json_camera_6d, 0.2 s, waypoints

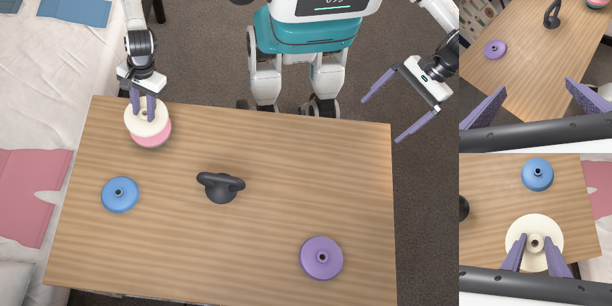R -251 -116 1216, -12 59 80, -89 -43 18, 39. L 408 -93 1104, -49 59 65, -53 -79 32, 128. Camera 1229, 0 -38 -93
{"right": {"position": [-0.251, -0.116, 1.216], "rotation": [-0.446, 0.687, -0.574, -0.887, -0.427, 0.178], "gripper": 0.039}, "left": {"position": [0.408, -0.093, 1.104], "rotation": [-0.693, 0.190, -0.695, -0.532, -0.785, 0.317], "gripper": 0.128}}

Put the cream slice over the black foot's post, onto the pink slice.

{"right": {"position": [-0.251, -0.114, 1.225], "rotation": [-0.446, 0.686, -0.574, -0.886, -0.428, 0.178], "gripper": 0.029}, "left": {"position": [0.408, -0.094, 1.104], "rotation": [-0.693, 0.189, -0.696, -0.532, -0.785, 0.317], "gripper": 0.128}}
